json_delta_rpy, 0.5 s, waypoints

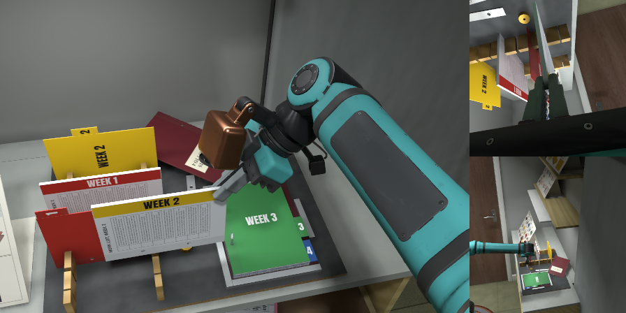R 570 -256 1012, 43 48 -77, -75 66 0, 5. Base. Camera 294 137 1572, 38 -59 -71, -81 -58 5

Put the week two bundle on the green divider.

{"arm": {"position": {"x": -108.9, "y": -101.0, "z": 4.8}, "rotation": {"roll": 8.7, "pitch": 4.7, "yaw": -17.5}, "grip": 0.00}, "base": {"forward": -0.1, "left": 0.3, "turn_left": 0.0}}
